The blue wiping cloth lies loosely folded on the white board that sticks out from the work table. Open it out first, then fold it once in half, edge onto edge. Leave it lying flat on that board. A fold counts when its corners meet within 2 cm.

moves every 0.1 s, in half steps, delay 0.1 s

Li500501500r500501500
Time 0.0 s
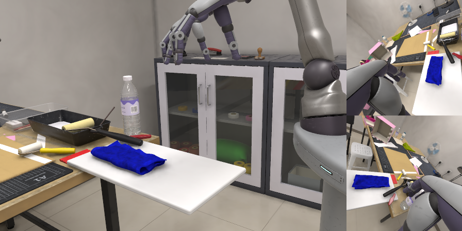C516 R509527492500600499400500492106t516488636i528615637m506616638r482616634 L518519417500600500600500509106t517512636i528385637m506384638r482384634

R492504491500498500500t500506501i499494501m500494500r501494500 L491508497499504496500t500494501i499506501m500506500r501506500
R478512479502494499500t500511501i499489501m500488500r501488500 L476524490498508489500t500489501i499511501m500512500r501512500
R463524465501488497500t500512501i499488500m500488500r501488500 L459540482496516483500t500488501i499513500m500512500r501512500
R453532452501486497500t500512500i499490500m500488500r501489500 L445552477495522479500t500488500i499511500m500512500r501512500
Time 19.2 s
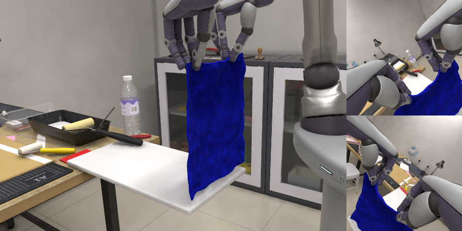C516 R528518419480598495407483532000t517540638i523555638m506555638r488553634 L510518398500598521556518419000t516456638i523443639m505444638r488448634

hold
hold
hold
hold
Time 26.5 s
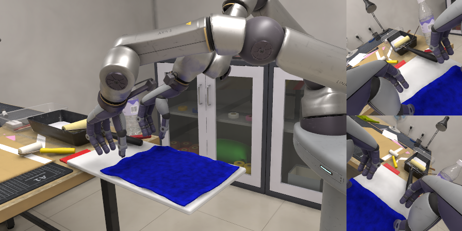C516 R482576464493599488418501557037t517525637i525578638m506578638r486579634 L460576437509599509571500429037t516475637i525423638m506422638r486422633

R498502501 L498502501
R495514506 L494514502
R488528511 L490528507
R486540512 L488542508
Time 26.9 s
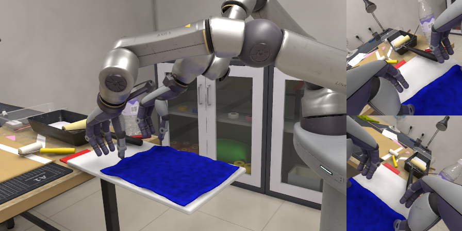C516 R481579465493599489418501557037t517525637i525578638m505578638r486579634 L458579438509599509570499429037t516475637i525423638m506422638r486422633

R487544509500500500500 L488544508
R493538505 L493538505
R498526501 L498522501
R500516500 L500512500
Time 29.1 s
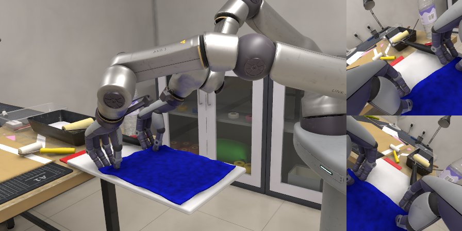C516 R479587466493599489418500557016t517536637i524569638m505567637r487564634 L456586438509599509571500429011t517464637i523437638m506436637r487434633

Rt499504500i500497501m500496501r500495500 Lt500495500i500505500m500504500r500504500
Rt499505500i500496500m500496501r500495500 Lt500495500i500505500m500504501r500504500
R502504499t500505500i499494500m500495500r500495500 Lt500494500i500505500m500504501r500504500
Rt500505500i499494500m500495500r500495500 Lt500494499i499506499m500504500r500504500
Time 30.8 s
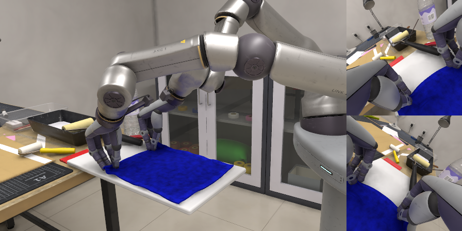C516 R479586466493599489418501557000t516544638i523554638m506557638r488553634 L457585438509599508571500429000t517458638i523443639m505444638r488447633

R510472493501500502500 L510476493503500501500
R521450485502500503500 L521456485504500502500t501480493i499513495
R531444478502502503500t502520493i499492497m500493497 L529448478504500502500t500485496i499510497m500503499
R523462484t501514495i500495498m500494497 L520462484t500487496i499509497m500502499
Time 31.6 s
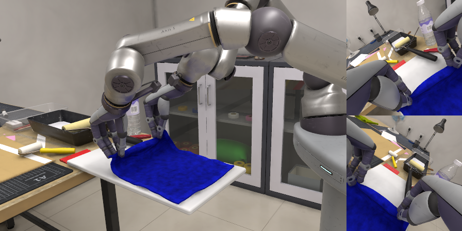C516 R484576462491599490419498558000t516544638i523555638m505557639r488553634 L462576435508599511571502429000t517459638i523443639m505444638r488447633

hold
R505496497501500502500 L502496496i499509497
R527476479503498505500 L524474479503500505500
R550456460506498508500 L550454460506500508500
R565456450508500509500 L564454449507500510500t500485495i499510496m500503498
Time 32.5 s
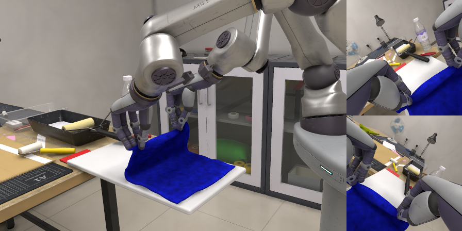C516 R501566449482598497419487557000t516544638i523555638m505557639r488553634 L479567421499598518570514430000t517458638i523442639m505444638r488447633

R572528446508500509500t501513496i500495498m500494497 L572528446510500508500t500486496
R560538454507500507500t501512496 L560538454507500507500t501484495i499511496m500504498
R552542462505500507500m500494497 L552540459506500505500t500486496m500503499
R537540472503500505500 L538540471t501484495m500504498
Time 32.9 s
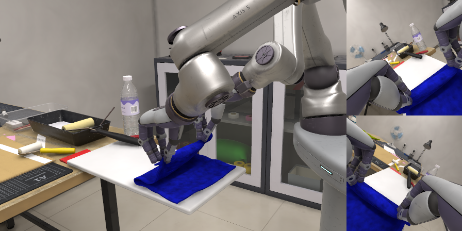C516 R516572437475597502420478556000t516544638i523555638m506557639r488553634 L494572410492597524569523432000t517458638i523442639m506444638r488447633

R527532479 L527534479504500502500t500487496i499510497m500503499
R513518491 L513520491
hold
R500500500500500500500
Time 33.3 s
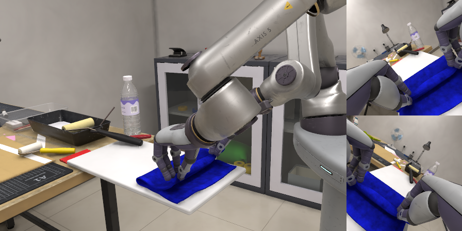C516 R522579432473596504421475555000t516544638i523555638m506557639r488553634 L500578405490596527569527433000t517458638i523442639m506444638r488447633

R500498500
hold
hold
R509510492 L506510491
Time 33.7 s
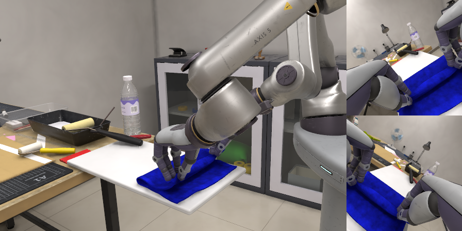C516 R522578432472596504421475555000t516544638i523555638m505557639r488553634 L500578405490596527569526432000t517458638i523442639m506444638r488447633

R516518481 L510518483
R518522480 L510520483
R513518486 L508518490
R507510493
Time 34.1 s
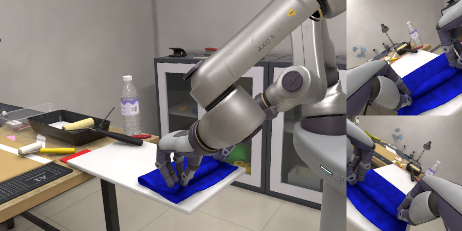C516 R525582429472596504421475555000t516544638i523555638m505557639r488553634 L501582402490596527569526432000t517458638i523442639m505444638r488447633

hold
hold
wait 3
Rt501510497i500498499m500496498r500502500 Lt500489496i499507497m500501498r500498501
Rt500500499i501506501m500504499r499508500 Lt500499498i500495501m500494500r499492501
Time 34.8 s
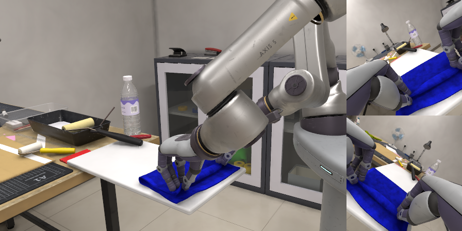C516 R526583429472596504421475555000t517544638i523555638m505557639r488553634 L502583402490596527569526432000t517458638i523442639m506444638r488447633

Rt500488499i501514501m500511499r498521502 Lt499509499i501488500m500486500r498479502
Rt500486500i502517500m500515500r499516501 Lt500512499i501485499m500490499r499485500
Rt500486500m500512499r499508499 Lt500512500i501488498m500489500r499493498
Rt500493500r500505499 Lr500495499
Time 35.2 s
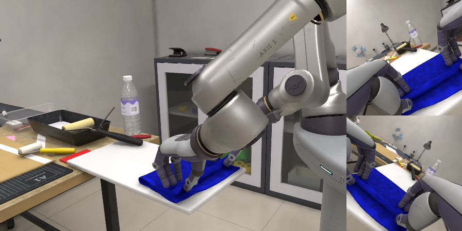C516 R526583429472596504421475555024t517532637i524572639m506572638r486571635 L502583402490596527569526432022t517468637i524428638m505431637r487430634

Ri500502499
Lm500498500
Lr500499500
Li500501500
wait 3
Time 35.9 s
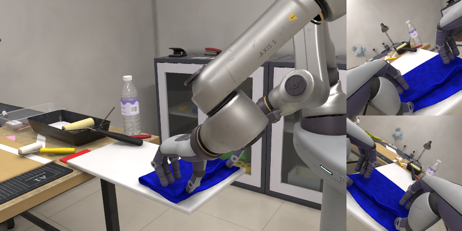C516 R526583429472596504421475555028t517529637i524573638m505574637r486575634 L502583402490596527569526432028t517471637i524427638m506426638r486426634

hold
R503496498 L503498498499500498500
R508490494499500498500 L507492493498500497500
R515482494497500495500 L507482485495500496500
R523472499494500492500 L504470478493500493500
R530458508493500490500 L497458471492500491500
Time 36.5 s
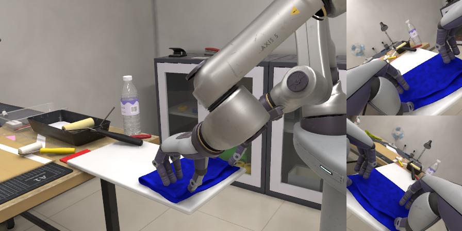C516 R528581428474597503420477556028t517529637i524573638m506574637r486575634 L503581400492596525569524432028t517471637i524427638m505426638r486426634

R531446520495500489500 L489446466492500491500
R527444525496500491500 L483444468493500493500
R521448524495500493500 L480448475494502495500
R512464518 L484462484
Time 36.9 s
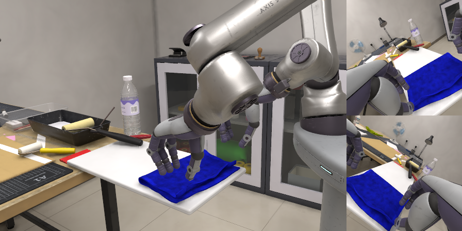C516 R534570431481598498419485557028t517529637i524573638m505574637r486575634 L501570393498598520571515431028t517471637i524427638m505426638r486426634

R504486509 L494484495499500498500
hold
R499500498
hold
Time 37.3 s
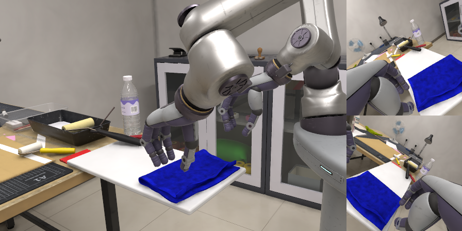C516 R536565433482598497419487557028t517529637i524573638m506574637r486575634 L499565391500598518570513430028t517471637i524427638m506426638r486426634

R495504493498502497500 L502504506496498498500
R488510482494504492500 L507510514493498493500
R480520470492506488500 L513520523490496490500
R477532463490508485500 L517532525486494487500
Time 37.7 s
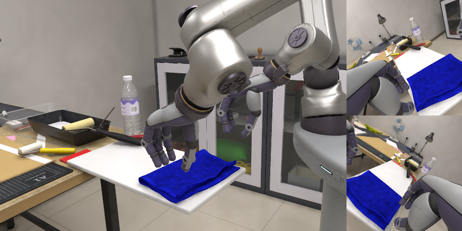C516 R535566431485599495419490558028t517529637i524573638m506574637r486575634 L500566392502599515571510431028t517471637i524427638m505426638r486426634

R481544465490506485500 L519542521489496488500
R488550472493504490500 L516550513492496491500
R498544482497500495500 L512546504
R503532493 L507532500499500498500
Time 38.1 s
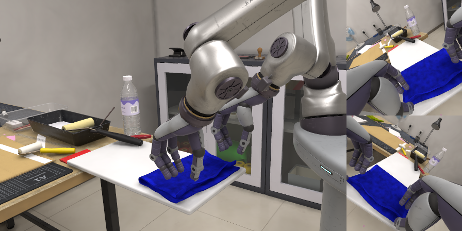C516 R531577423495599489422502562028t517529637i524573638m506574637r486575634 L504577396510599507574498433028t517471637i524427638m505426638r486426634

R504520499 L505520497
R503508501 L501510497
hold
L500500500
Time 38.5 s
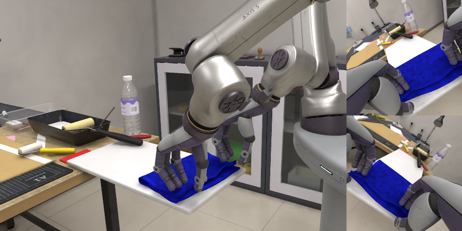C516 R532580423495599489421503562028t517529637i524573638m505574637r486575634 L505580396510599507574497433028t517471637i524427638m505426638r486426634

hold
R500504500 L500502500
R500510500 L500508500
R501512497 L503512498
R505510494 L507512495
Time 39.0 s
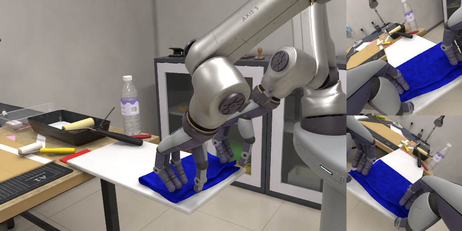C516 R532582423495599489421503562028t517529637i524573638m505574637r486575634 L505582396510599507574497433028t517471637i524427638m506426638r486426634

R509510492 L508510494
R509508492 L508510494
R507506493 L507508495
R505506497 L503506498
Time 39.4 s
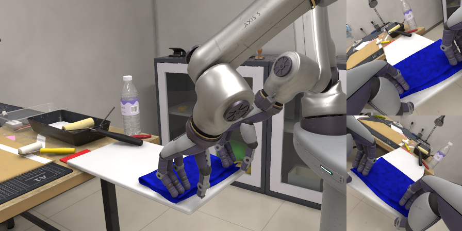C516 R533583421495599489421503562028t517529637i524573638m506574637r486575634 L507584394510599507574497433028t517471637i524427638m505426638r486426634

R502506499 L500504500
R500506500 L500506500
R498506501 L501506502
R500506500 L501506502
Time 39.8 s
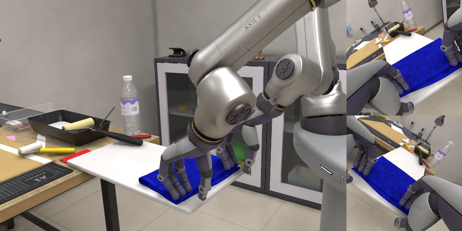C516 R534585421495599489421503562028t517529637i524573638m505574637r486575634 L507585394510599507574497433028t517471637i524427638m505426638r486426634

R500504500
R499504498
R499506498 Li500499500
Rm500500501
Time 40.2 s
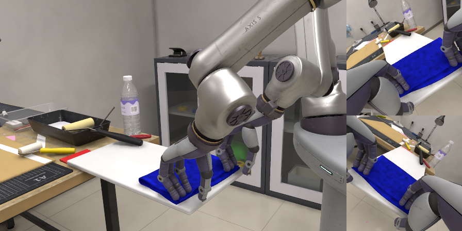C516 R534586420495599489421503562028t517529637i524573638m506574637r486574634 L507585395510599507574498433028t517471637i524427638m505427637r486426634

R500504500
hold
Rr500500499 L500506500
Lm500499501
Rm500501501
R502498499t500495500i501506500m500507501r499506500 L504498499t500506500i501493500m500492501r499493500
R502486496t500489500i501511501m500515501r499511501 L506490498t500512500i501485500m500484501r499486500
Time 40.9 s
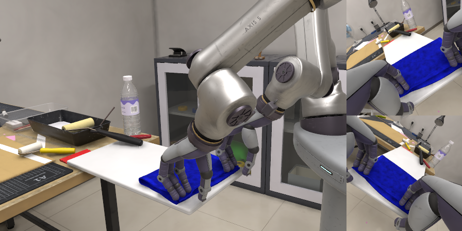C516 R534586420495599489421503562030t517528637i525575638m506574638r486576633 L507585394510599507574498433031t517472637i525425638m506425638r486425634

R508466497500500500500t500485500i501516500m500521500r499513501 L503472493501500502500t500516500i502482500m500478500r499486500
R515444504503498505500t500486500i501513500m500518499r499513500 L497448485503502505500t500513500m500481499r499487500
R520432515506496508500m500507499 L490432478507504507500t500508500m500494499
R523426526507494510500m500499500 L481424472508506509500i500499500m500502500
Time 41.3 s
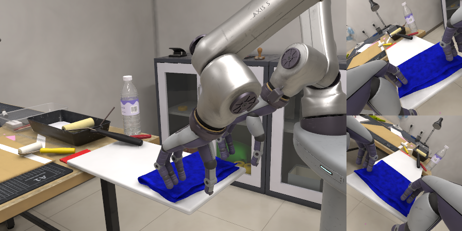C516 R536577421492599491421500561064t517513637i526590638m505595638r485590634 L507577392507599509574501432066t517487637i526408638m505403638r485409634

R520430530508494512500m500497500 L475430474508506509500r500499500
R518444529507496510500i500501500 L474444477508504509500
R511466524506498505500 L479466483506502505500
R505484511 L490484492
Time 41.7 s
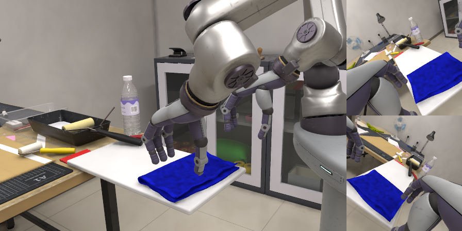C516 R540563428485599496419490557066t517510637i526592638m506593638r484593634 L501563387501599515571510430066t517490637i526408638m505407638r484407634

hold
hold
hold
hold
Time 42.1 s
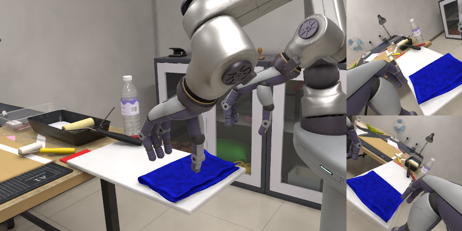C516 R540562428485599496419490557066t517510637i526592638m505593638r484593634 L501562387501599515571510430066t517490637i526408638m506407638r484407634

hold
hold
hold
hold
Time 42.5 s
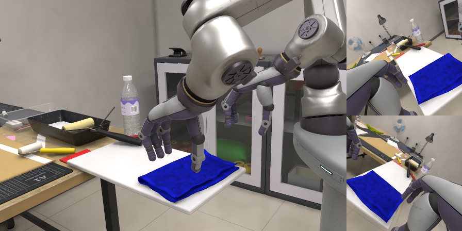C516 R540562428485599496419490557066t517510637i526592638m505593638r484593634 L501562387501599515571510430066t517490637i526408638m505407638r484407634

done
